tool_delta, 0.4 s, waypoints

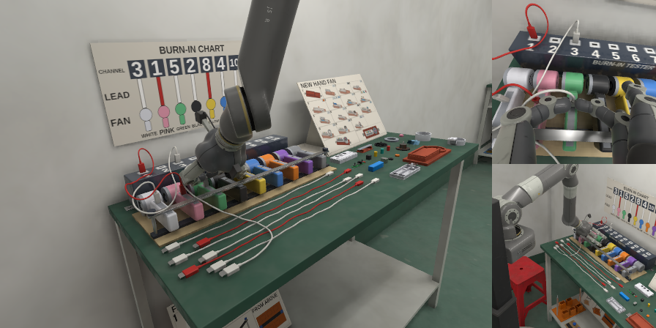R -122 259 673, -43 67 60, 78 -5 62, 5, tips 0 -17 158, 30 94 177, 0 11 161, -30 94 177. Base. Camera 341, -2 33 94, 100 7 0

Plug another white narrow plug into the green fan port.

R502500497500500500495t500510495i500500500m500483491r500500500
